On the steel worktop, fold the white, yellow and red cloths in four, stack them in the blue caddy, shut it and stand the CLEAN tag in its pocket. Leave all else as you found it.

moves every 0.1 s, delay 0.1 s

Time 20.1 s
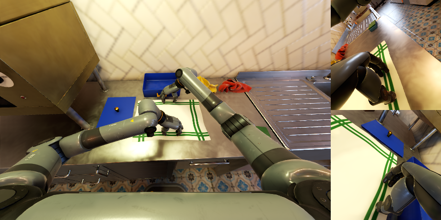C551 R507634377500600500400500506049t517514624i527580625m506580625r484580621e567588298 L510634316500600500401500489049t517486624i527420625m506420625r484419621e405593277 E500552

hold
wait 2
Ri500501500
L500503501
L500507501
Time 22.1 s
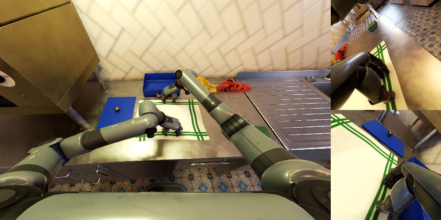C551 R507634378499600501400499506040t517517623i526574624m506573624r485572621e567588299 L510635317501600500401501489040t516483623i526426624m506427624r485427621e405594278 E500552

Ri500496500m500496500r500495500 Lt501495500i500504500m500504500r500505500
Rt500504500i500496500m500496500r500495500 Lt501495500i500504500m500504500r500505500
Rt500504500i500496500m500496500r500494500 Lt501495500i500504500m500504500r500505500
Rt500504500i500496500m500496500r500494500 Lt501495500i500504500m500504500r500505500
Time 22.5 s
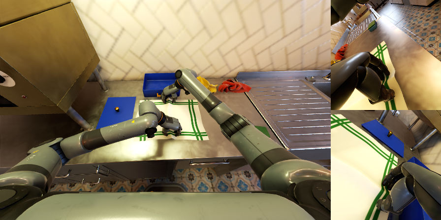C551 R507634378500600501400500506032t517520623i526569624m506568624r486565621e567588299 L510635317501600501401501489032t516480624i526431624m506432624r486434621e405594278 E500552

Rt500504500m500496500r501494500 Lt500495500i500504500m500505500r500505500
Rt500505500i500497500m500496500r501494500 Lt500495500i500504500m500505500r500505500
Ri500497500m500496500r501494500 Lt500495500m500505500r500505500
Rt500505500m500496500r501494500 Lt501494500i500503500m500505500r500505500
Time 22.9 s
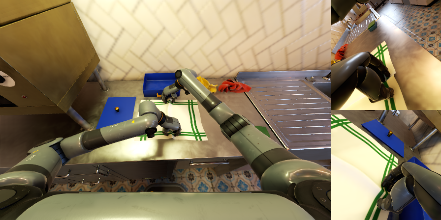C551 R507634378500600501400500506026t517522623i525566624m506563624r486559621e567588299 L510635317500600501401501489024t516476624i525435624m506437624r486440621e406594278 E500552

Rt500505501i500497501m500496501r501494499 Li500503500m500505500r500506500
Rt500505501i500497501m500496501r501494499 Lt501495500i500503500m500505500r501506500
Rt500507500i500496500m500496500r501494500 Lt501495500i500503500m500505500r501506500
Rt500509499i499494500m500495500 Lt500495500i500503501m500505500r501506500
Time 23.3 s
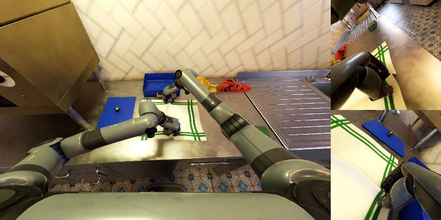C551 R507634378500600501400500506018t517525624i525562625m506558625r487551621e567588299 L510635317500600501401500489014t516471623i525438624m506443624r487447621e405594278 E500552

Rt500509499m500495500 Lt500496500i500503501m500505500
Rt499507500i500495500m500495500 Lt500496500i500503500m500505500
Rt499506500i500495500m500495500 Lt501495500i500504500m500505500
Rt499501500i500495500m500495500 Lt501495500i500504500m500505500
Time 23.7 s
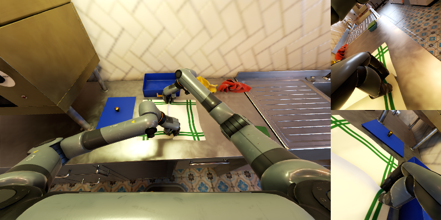C551 R507634378500600501400500506004t518533624i524556625m506552625r487547621e567588299 L510635317501600501401501489004t516466623i524443624m506448625r487452621e405594278 E500552

Ri500495500 Lt501500500m500499500
Rt499502499i500496499m500499499 Li500505500
R502509501499500500500t501515496i500494497m500497498 Lm500499500
Rt502526490i499489494m500494496 Lt501493498i500502499m500502499
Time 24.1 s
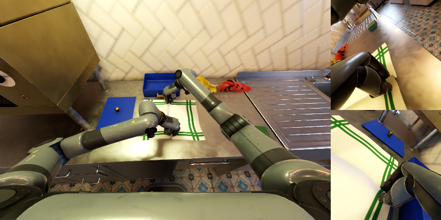C551 R507634378500600501400500506000t517533624i524550625m506550625r487547621e567588299 L510635317501600501401501489001t516466624i524448625m506449625r487452621e406594278 E500552

Rt504534485i499484491m500491495 Lt502481494i499507496m500506498
Ri499483492 Lt504471488i499513493m500508496
Lt505468486i499515492m500509495
hold
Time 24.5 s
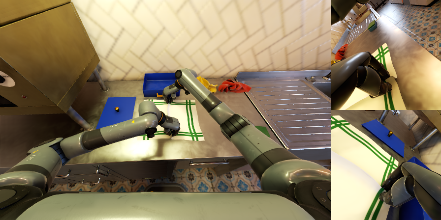C551 R507634378500600501400500506000t517536623i524552625m506550624r487547621e567588299 L510635317501600501401501489000t516464623i524448624m506449624r487452621e405594278 E500552

R501508502
hold
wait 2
R502504501 L500504501
R503498501499499500500 L501498501
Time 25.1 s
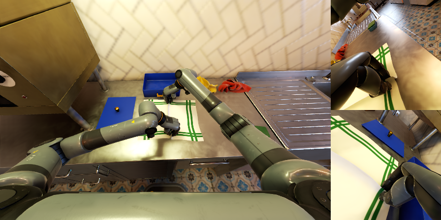C551 R507634378500600501400500506000t517536623i524552625m506550624r487547621e567588299 L510635317500600501401500489000t516462623i524448624m506449624r487452621e405594278 E500552

R505487502499498500500m500490495 L504487501m500510495
R506473501500497500500 L507474500500501500500
R509461500500497500500 L510462498i499516493
R513455500500497500500 L513456498500501500500
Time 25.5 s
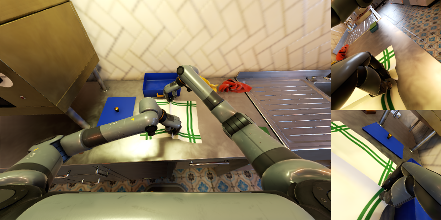C551 R509628377500600500400500503000t517537623i524552625m506551625r487547621e569586299 L511629316500600500401500489000t516461623i524448624m506449625r487452621e406592279 E500552

R516453501500497500500 L518454499500502500500
R521454503500497500500 L522454501m500511495
R525455503 L526455501
R529455503 L528456501
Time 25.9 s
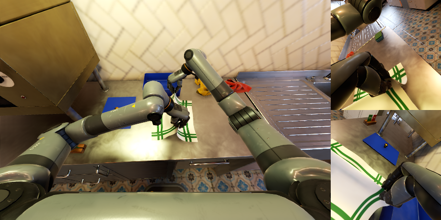C551 R516608378500600500400500499000t517537623i524552625m506551625r487547621e573580302 L519609316500600500400500491000t516461623i524448624m506449625r487452621e413587290 E500552

R532455502 L530457501t505471486
R532457502 L531458501
R530459503 L530461501
R526464503500500499500 L526464501500500499500
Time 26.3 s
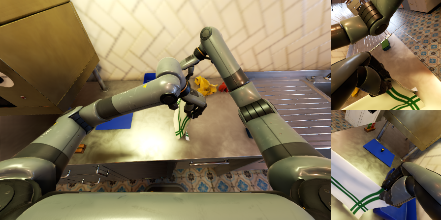C551 R528589378500600500400500498000t517537623i524552625m506551625r487547621e579572304 L532590317500600500400500492000t516462623i524448624m506449625r487452621e427578302 E500552

R516474501500500498500 L516475500500500498500
R504487500500500497500 L504488499500500496500
R489503499500500495500 L489504498500500495500
R476516498500500494500 L476518497500500494500
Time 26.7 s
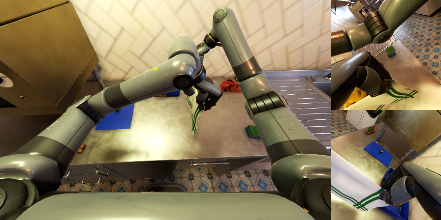C551 R535578379503600500400503498000t517537623i524552625m506551625r487547621e579566305 L538579317503600500400503492000t516462623i524449624m506449625r487452621e432574305 E500552

R467527497500500493500 L466529496500500493500
R461534496500500493500 L461535495500500493500
R460536496501500493500 L459538495500500493500
R460536497501500494500 L459538496500500494500
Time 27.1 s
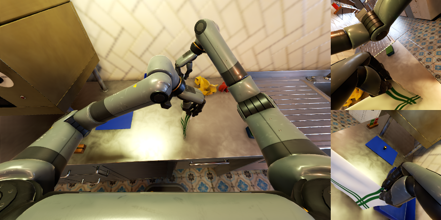C551 R521591377513599500401513498000t517537623i524552625m506551625r487547621e573571306 L525591316513599501401513492000t516462623i524449624m506449625r487452621e414587290 E500552

R461536498501500494500 L460537496500500494500
R461536498501500494500 L461537497500500494500e464514450
R461536498501500494500 L461538497500500494500
R461535498501500494500 L460537497500500495500
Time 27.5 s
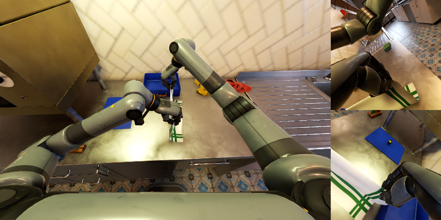C551 R506605376521598500402521498000t517537623i524552625m506551625r487547621e564573306 L509606315522598501403522492000t516462623i524449624m506449625r487452621e401592274 E500552

R461534498501500494500 L461536497500500495500
R462534498501500495500 L462535497500500494500
R465531498502500495500 L465532498500500494500
R469526499502500495500 L469528498500500495500
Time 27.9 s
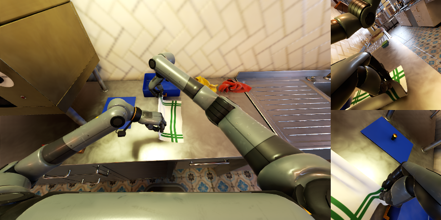C551 R489620375530595500405530498000t517537623i524552625m506551625r487547621e548573307 L493621314531595502405531492000t516462623i524449624m506449625r487452621e389591255 E500552

R476520499501499496500 L475522498500500496500
R483514499501499497500e473486498 L482515499
R490508500501500498500e483488498 L489509499499500499500
R495503501e489492499 L494505499499500499500
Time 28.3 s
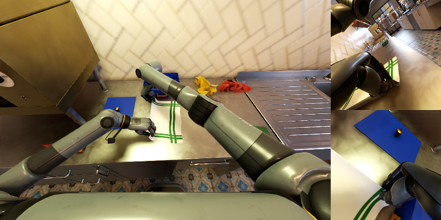C551 R478630375537593502407538498000t517537623i524552625m506551625r487547621e532567305 L481631314537593502407537492000t516462623i524449624m506449625r487452621e386589244 E500552

L498503500
L500502500500500500500
hold
R501500500 L500500499
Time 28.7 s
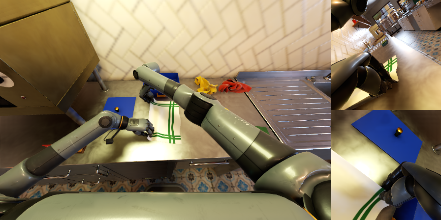C551 R477631375538593502407538499000t517537623i524552625m506551625r487547621e530566305 L480632314538593502408538492000t516462623i524449624m506449625r487452621e386590244 E500552

hold
hold
hold
Rt502522491i499489495m500495497r500504500 Lt503479491i499509495m500505496r500496500
Rt500506498i500502499m500505499r499512500 Lt501496498i500497499m500495499r499489500
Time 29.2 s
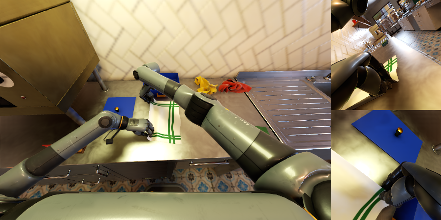C551 R477631375537593502407537499000t517537623i524552625m506551625r487547621e531567305 L480632314538593502408538492000t516462623i524449624m506449625r487452621e386590243 E500552

Rt500494500i501510500m500511500r499515500 Lt501507501i501489501m500489500r499485500
Rt499491500i501512500m500512499r499512500 Lt501510501i501488501m500488500
R500500500t499490501m500509500r499507500 Lt500511501i501490501r499493500
Rt500496501i500504500m500504500 Lt500505500i500496500m500496500
